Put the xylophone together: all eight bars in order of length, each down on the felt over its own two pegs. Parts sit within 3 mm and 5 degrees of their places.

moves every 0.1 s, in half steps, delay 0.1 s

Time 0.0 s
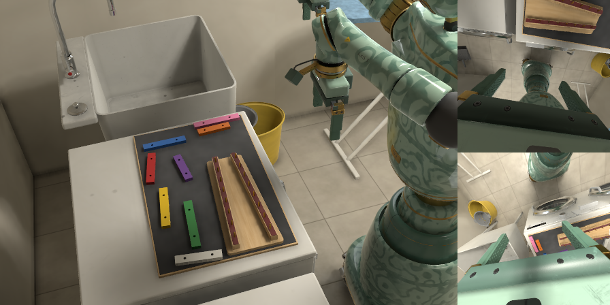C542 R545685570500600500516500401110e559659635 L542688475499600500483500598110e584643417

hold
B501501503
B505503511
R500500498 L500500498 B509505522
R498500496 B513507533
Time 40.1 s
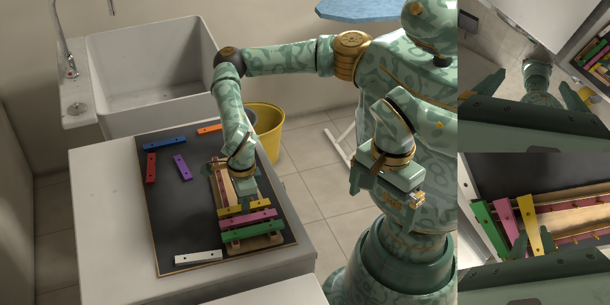C542 R494757475500600500476500597028e490695547 L558688409500600499438500578110e622643378

R496462507
R476456533
R452458562500500500503
R435474583
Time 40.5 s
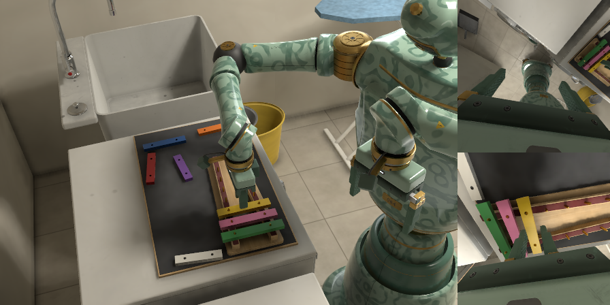C542 R491751478499600500476500597028e490691550 L558688409500600499438500578110e622643378

R429490593501498498503
R426498596
R425500597
R425500597501500503500
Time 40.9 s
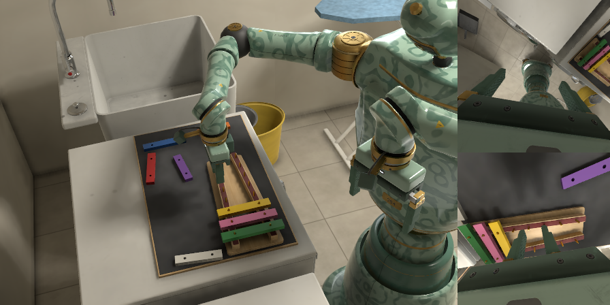C542 R476747498500600500475500597032e495688567 L558688409500600499438500578110e622643378

R425498597501500503504
R423498596
R423500596
R425500597
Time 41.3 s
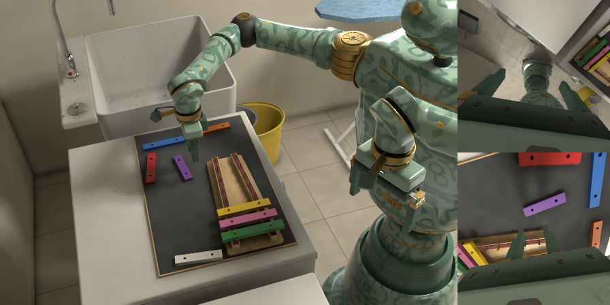C542 R459747520500600500475500597036e501687578 L558688409500600499438500578110e622643378

R426500596
R428502592
R433508583499498502500
R452514558e493496491
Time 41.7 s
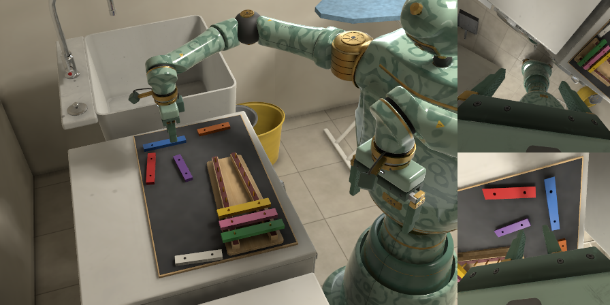C542 R443748541500600500475500597036e503687581 L558688409499600499438500578110e622643378

R472518532
R487514514
R498508503
R501504498502500501500
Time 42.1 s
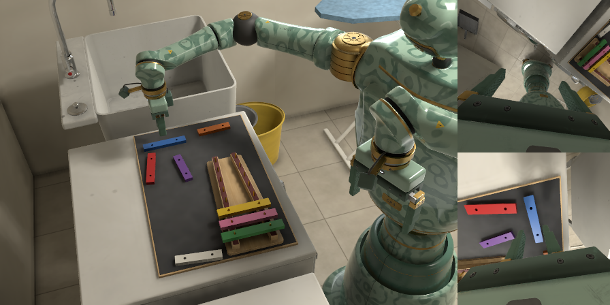C542 R435751550500600499474501596036e501687579 L558688409500600499438500578110e622643378

hold
hold
hold
hold
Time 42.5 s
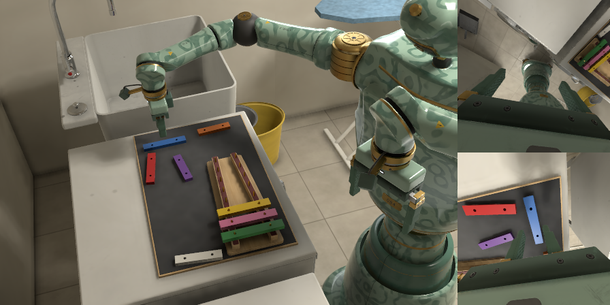C542 R435752550499600500474500596036e501687579 L558688409500600499438500578110e622643378

R501512503
R501528503
R501544503
R502552501
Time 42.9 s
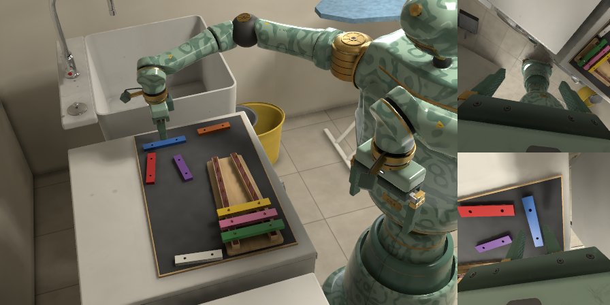C542 R435756550499600500474500596036e501688579 L558688409500600499438500578110e622643378

R502542501
R502526501
hold
R500502500
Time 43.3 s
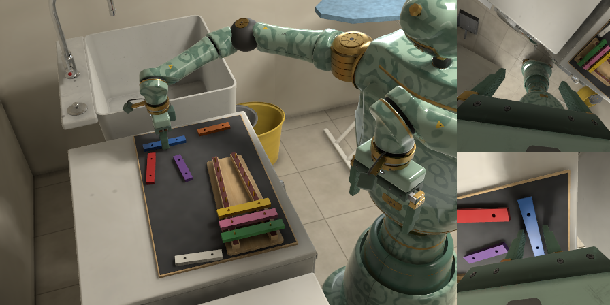C542 R435764551499600500474500596036e500691578 L558688409500600499438500578110e622643378

hold
R500498500500500500464
hold
hold
hold
